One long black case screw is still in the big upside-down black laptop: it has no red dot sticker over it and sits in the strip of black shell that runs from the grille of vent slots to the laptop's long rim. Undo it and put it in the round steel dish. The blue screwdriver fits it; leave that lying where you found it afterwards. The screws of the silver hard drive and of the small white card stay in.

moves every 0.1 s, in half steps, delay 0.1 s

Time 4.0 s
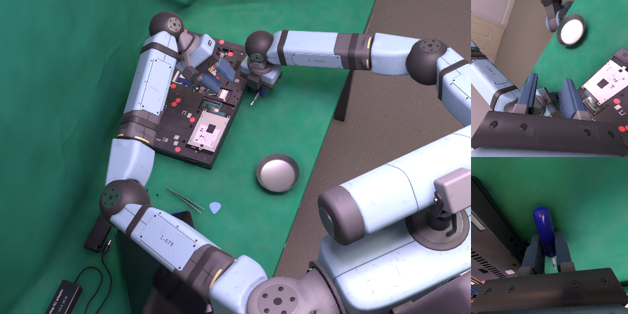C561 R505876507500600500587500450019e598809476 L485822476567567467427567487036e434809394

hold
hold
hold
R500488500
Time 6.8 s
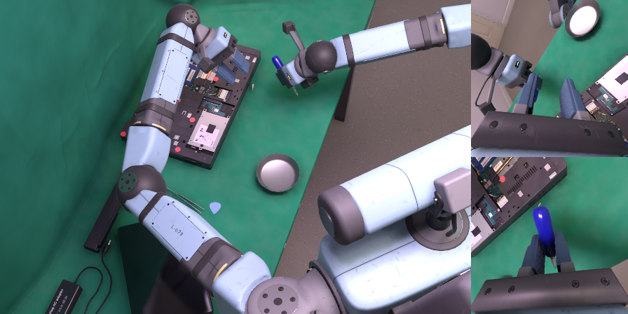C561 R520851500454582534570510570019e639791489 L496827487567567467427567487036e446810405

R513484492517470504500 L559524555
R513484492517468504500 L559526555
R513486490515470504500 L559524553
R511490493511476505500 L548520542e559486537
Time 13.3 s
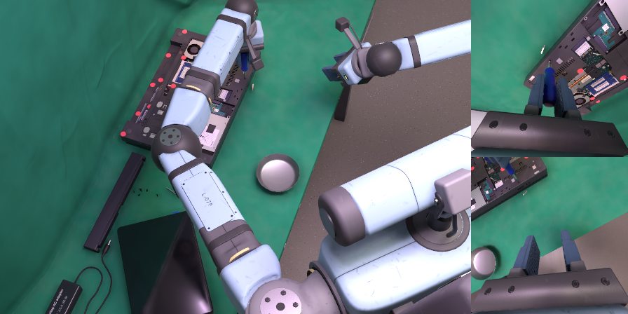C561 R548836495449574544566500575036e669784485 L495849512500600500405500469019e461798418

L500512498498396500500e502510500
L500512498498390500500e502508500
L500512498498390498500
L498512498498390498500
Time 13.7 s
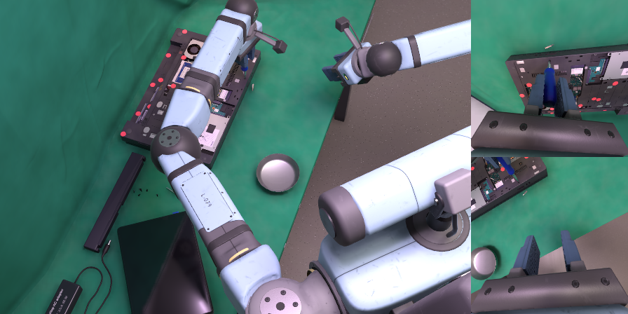C561 R548836495449574544566500575036e669784485 L494849512500600501457501410019e460799418

L500512498498390498500
L500512498498392500500e502510498
L500512498498392500500e502506500
L500512498498390498500e502510500
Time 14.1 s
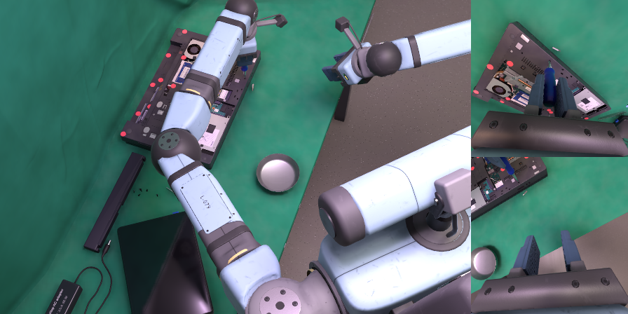C561 R548836495449574544566500575036e669784485 L494849512500600501537501407019e461800418

L500512498498390498500e504514499
L500512498498390498500e504514499
L500512498498390498500e504514499
L502512498498390498500e504514499
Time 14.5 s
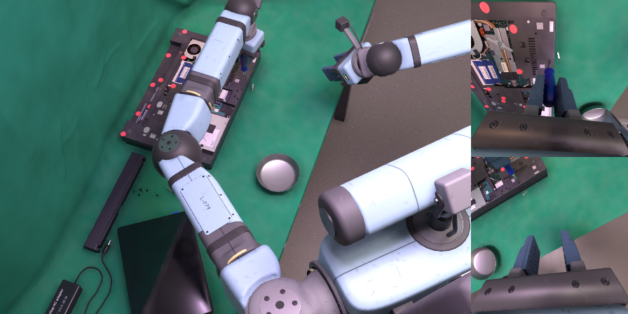C561 R548836495449574544566500575036e669784485 L494849512500600501594500466019e461802417

L502512500498390498500e506514501
L502512500498390498500e506514499
L502512498498392498500e504514499
L502512498500392498500e502516498
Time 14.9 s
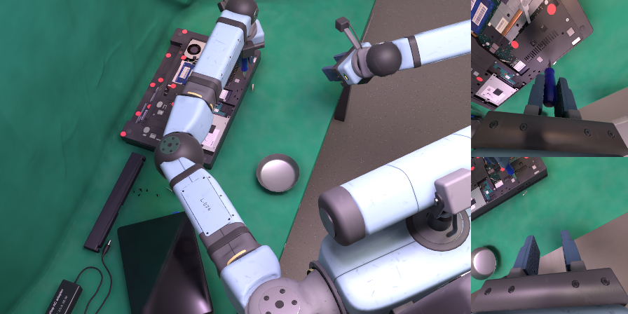C561 R548836495449574544566500575036e669784485 L495849512499600501588500547019e462804417

L502512500500390498500e506520499
L500512500498390498500e508516501
L500512500498390498500e506514499
L500512500500390498500e504516498
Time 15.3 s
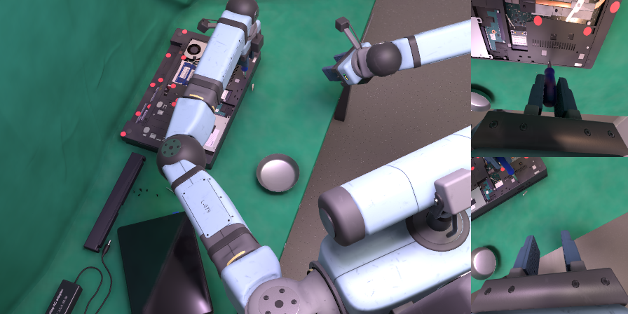C561 R548836495449574544566500575036e669784485 L495848512499600500524500597019e463807417

L500512500500390498500e506518497
L500512500500390498500e506518497
L500512500500392498500e503518496
L500512500500402498500e503518496
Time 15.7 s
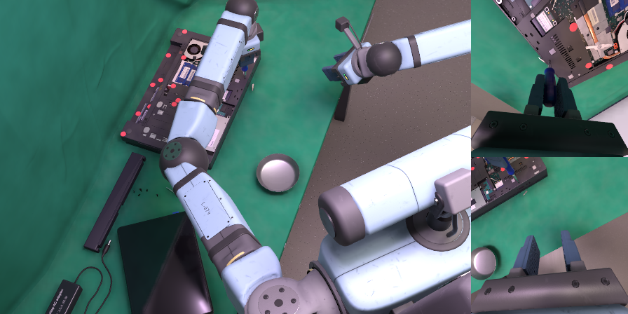C561 R548836495449574544566500575036e669784485 L495848512500600500445499583019e464809417

L500512500498418500500e508514499
L500504500498450500500
L500496500500488498500
L500494500500532498500
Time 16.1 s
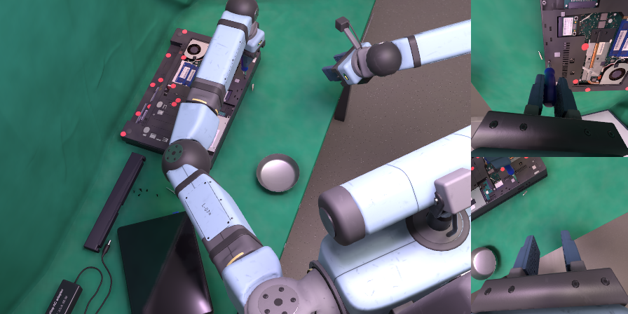C561 R548837495449574544566500575036e669784485 L495848512500600500418500557019e464811417

L500494500500568500500
L502496500500590500500
L500500500500602500500e492484501
L498502498500608500500
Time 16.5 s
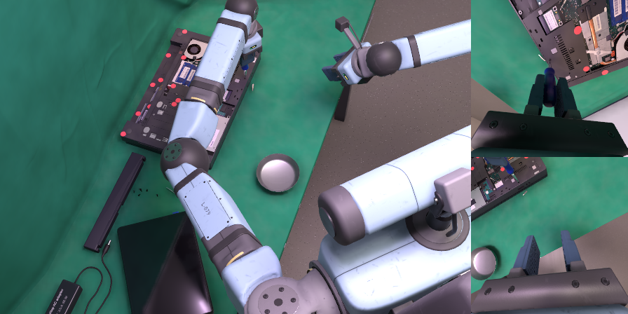C561 R548837495449574544566500575036e669784485 L495848512500600500469500595019e463808417

L500498498500608500500
L500498500500608500500e496486501
L500500500500608500500
L498500500500608500500
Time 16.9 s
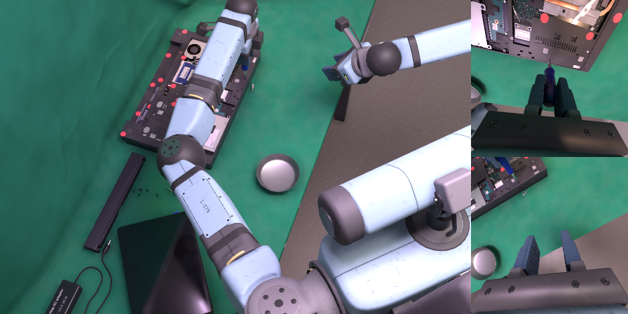C561 R548836495449574544566500575036e669784485 L495847512500600500550500587019e462806417

L500500500500608500500e494486499
L500500500500608500500
L500500500500608500500
L500500500500608500500
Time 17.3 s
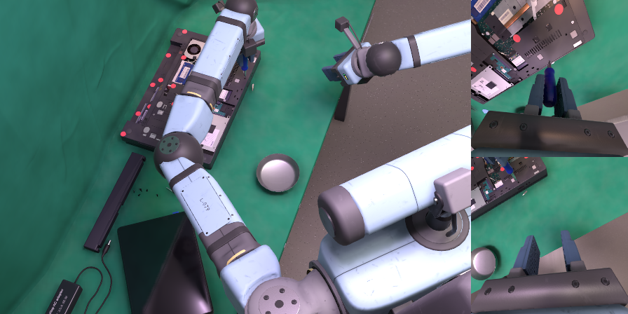C561 R548837495449574544566500575036e669784485 L495848512500600500598500521019e461804417

L500500500500608500500e496488499
L500500500500608500500
L500500500500608500500
L500500500500608500500
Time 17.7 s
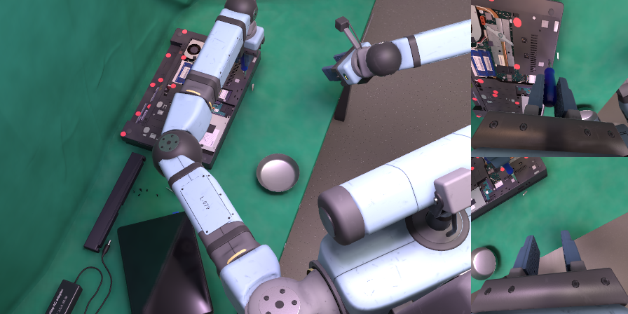C561 R548837495449574544566500575036e669784485 L494848512500600500581500442019e461802418

L500500500500608500500e496486499
L500498500500608500500
L500498500500608500500
L500500500500608500500
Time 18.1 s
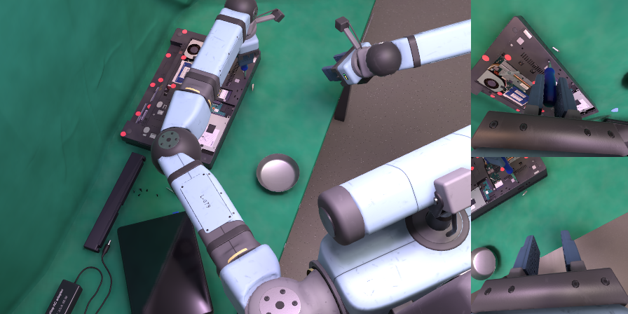C561 R548837495449574544566500575036e669784485 L495848512500600500511500401019e461800418

L498500502502606500500e498492502
L500500502502596500500
L500502500500580500500
L500508500500548500500
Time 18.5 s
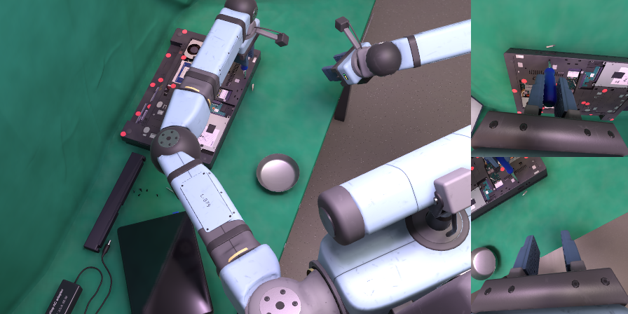C561 R548837495449574544566500575036e669784485 L494848512500600500442500419019e461799418

L500510500500516500500
L500508500
hold
hold
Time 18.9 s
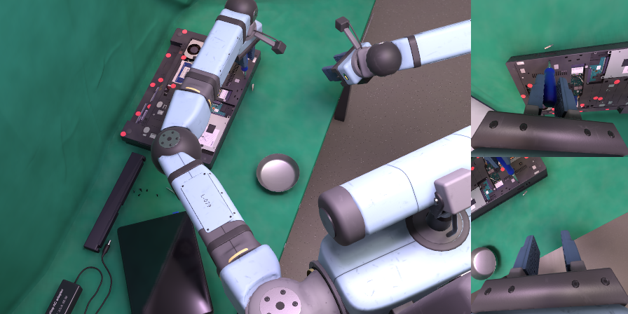C561 R548836495449574544566500575036e669784485 L494849512500600500436500423019e461799418

L500506500500464500500
L500506500500428500500e500502500
L500506500500406500500
L500506500500396500500
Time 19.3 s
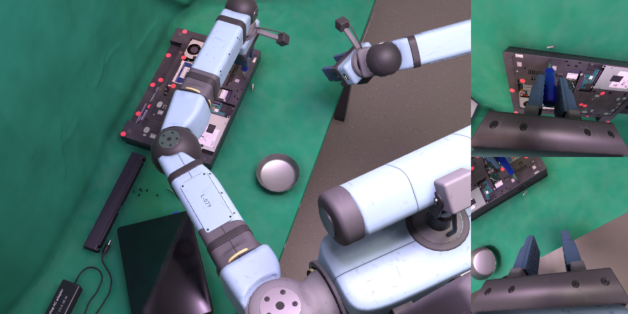C561 R548837495449574544566500575036e669784485 L494849512500600500477500403019e461800418

L500506498500392500500e500508500
L498506498500390498500
L498506498500388498500
L500506500498388500500e504506499
